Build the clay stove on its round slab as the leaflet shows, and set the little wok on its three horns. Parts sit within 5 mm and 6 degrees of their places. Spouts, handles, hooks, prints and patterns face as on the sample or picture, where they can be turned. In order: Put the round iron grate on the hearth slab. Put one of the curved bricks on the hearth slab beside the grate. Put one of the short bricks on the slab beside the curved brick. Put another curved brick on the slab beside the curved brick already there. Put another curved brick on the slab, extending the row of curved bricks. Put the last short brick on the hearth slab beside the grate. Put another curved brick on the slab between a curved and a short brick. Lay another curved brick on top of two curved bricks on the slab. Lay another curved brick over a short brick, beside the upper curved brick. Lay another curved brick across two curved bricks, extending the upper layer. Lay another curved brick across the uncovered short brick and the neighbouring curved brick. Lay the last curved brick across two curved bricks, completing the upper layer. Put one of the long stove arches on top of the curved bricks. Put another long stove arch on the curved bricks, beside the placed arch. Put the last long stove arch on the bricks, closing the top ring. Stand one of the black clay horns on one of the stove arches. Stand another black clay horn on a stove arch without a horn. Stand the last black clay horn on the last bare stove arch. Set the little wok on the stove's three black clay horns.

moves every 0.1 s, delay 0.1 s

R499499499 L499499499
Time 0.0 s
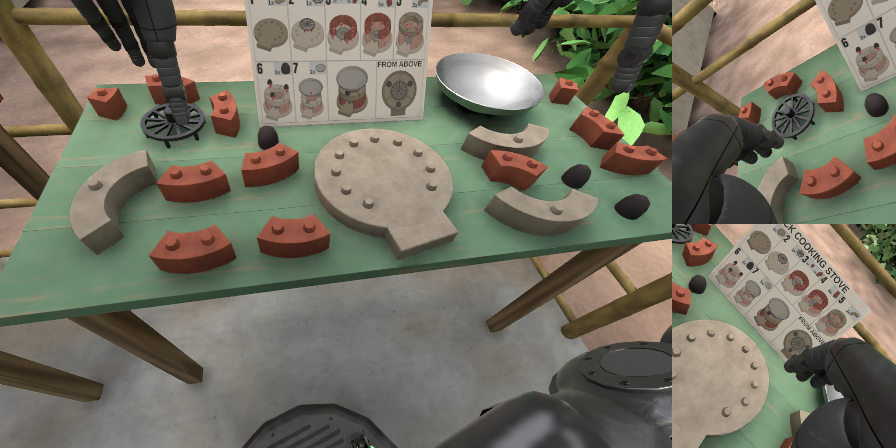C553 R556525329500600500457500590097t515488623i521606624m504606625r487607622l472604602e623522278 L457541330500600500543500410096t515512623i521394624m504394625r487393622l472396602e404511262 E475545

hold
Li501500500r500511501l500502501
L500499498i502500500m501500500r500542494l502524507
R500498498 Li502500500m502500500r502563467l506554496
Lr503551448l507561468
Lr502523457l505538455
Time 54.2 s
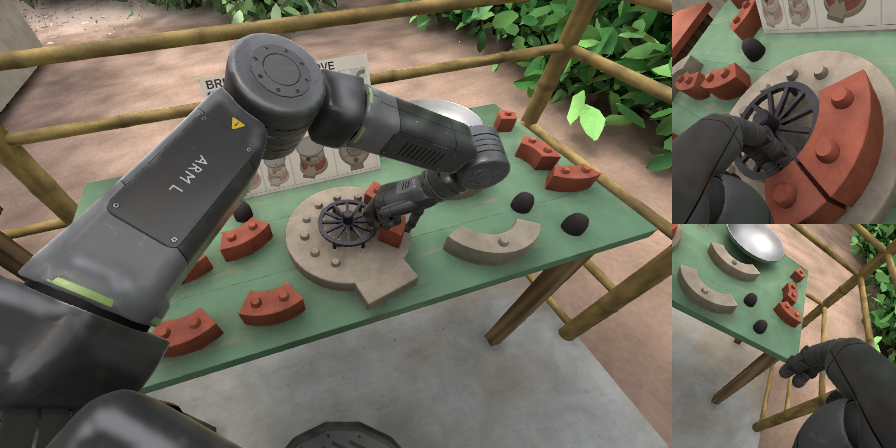C549 R638534255500600500490500599086t515497625i523597626m506597626r490540566l479539560e625540180 L523614352500600500596500474044t515482624i524424625m507424625r490458556l478458551e479535328 E523546

R499501501500501500500 L499501499
R498506504499503501500
R498513507498505502500
R496521512496507503500
R494528517495510504500e504518510 Le501501500
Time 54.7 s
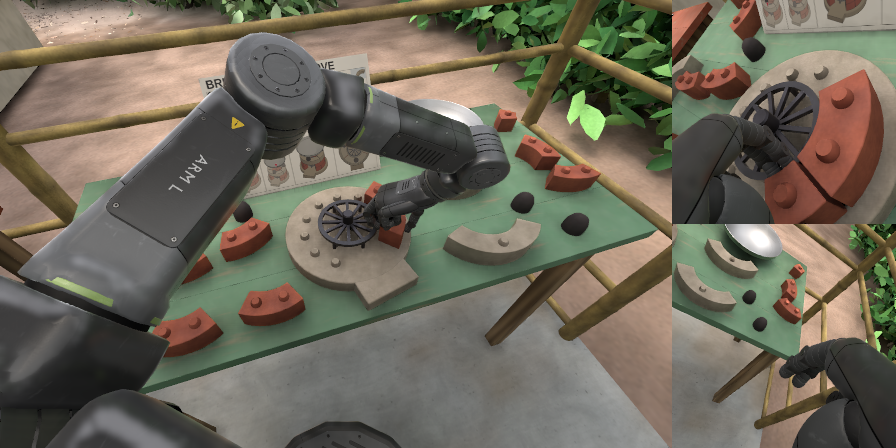C549 R638537256499600499493501600086t515497625i523597626m506597626r490540566l479539560e626542181 L523614352500600501596500474044t515482624i524424625m507424625r490458556l478458551e479535328 E523546

R491533523495512504500e505521513
R486535529495512503500e507525521
R480536535495512502500e507525526
R474533540497511501500e506523529
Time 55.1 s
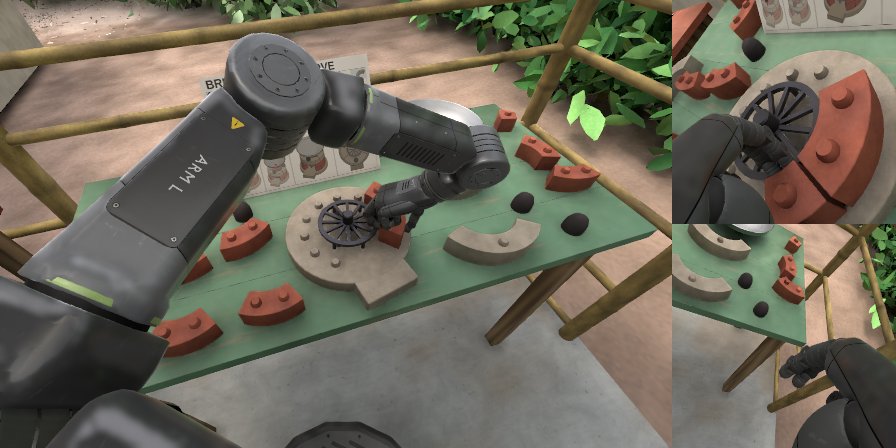C549 R635549264493599492508508599086t515497625i523597626m506597626r490540566l479539560e628549186 L523614352500600501596500474044t515482624i524424625m507424625r490458556l478458551e479535328 E523546

R468529542499510500500e505518531
R463525543500509498500e504515534
R460520542501508496500e504511535
R459514539503506496500e503506533
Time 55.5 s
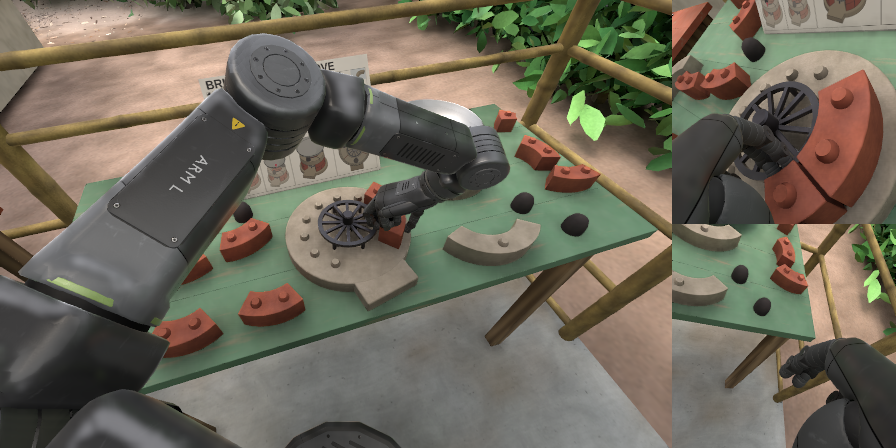C549 R623562279491599490521511597086t515497625i523597626m506597626r490540566l479539560e630557199 L523614352500600501596500474044t515482624i524424625m507424625r490458556l478458551e479535328 E523546

R459510534505504496500e501502531
R462506528505503496500e501500526
R467503522505502496500e500498523
R474502515504501497500e500498516
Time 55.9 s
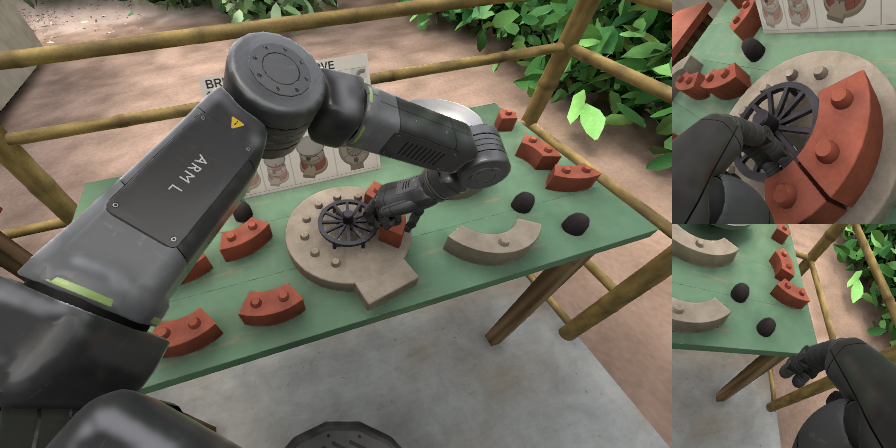C549 R609566293497600495528505596086t515497625i523597626m506597626r490540566l479539560e631559212 L523614352500600500596500474044t515482624i524424625m507424625r490458556l478458551e479535328 E523546

R482500510503501498500e500499511
R490499505
R496499501501500500500
hold
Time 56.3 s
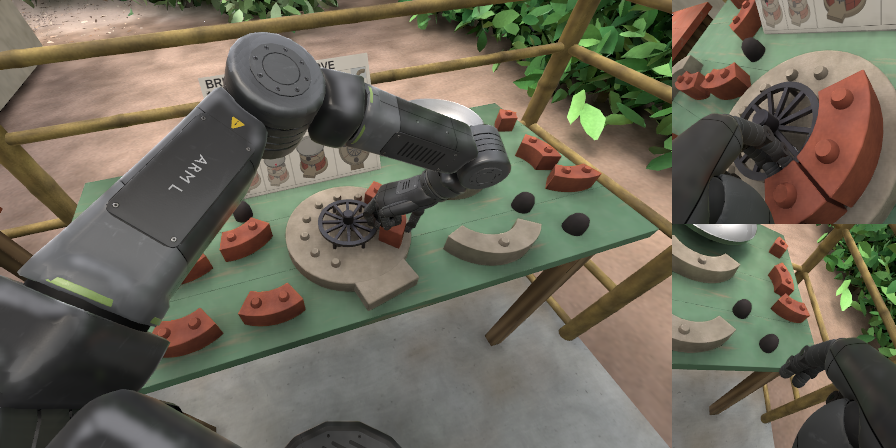C549 R601567298500600500529501596086t515497625i523597626m506597626r490540566l479539560e631558217 L523614352500600500596500474044t515482624i524424625m507424625r490458556l478458551e479535328 E523546

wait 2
Lt502475494i499513498m499513497
Lt501491499i500504500m500504500
L499500499t500501500i500499500m500499500
Lt500501500i500499500m500499500
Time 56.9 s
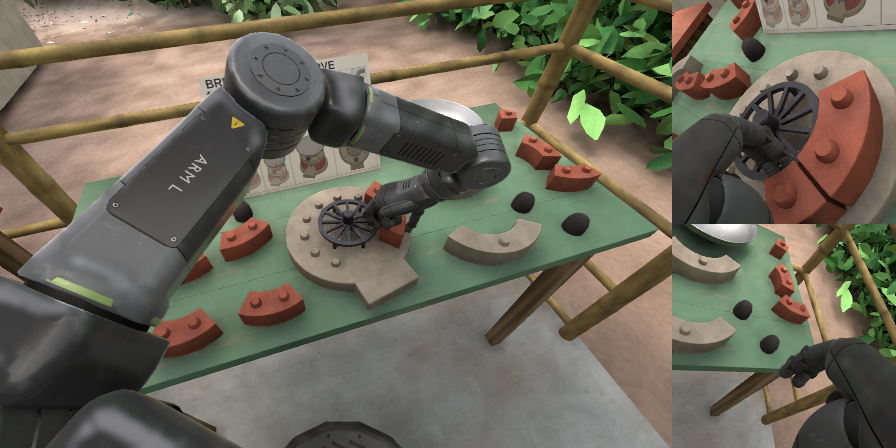C549 R601567298500600500529500596086t515497625i523597626m506597626r490540566l479539560e631558217 L523614352500600500596500474045t515483624i524423626m507423625r490458556l478458551e479535328 E523546

L499499499t500501500i500498500m500498500
L499496499t500501500i500498500m500498500
L499486499t500506500i500494500m500494500r500501502l500501501
L496476500t500510500i500491500m500490500r500503503
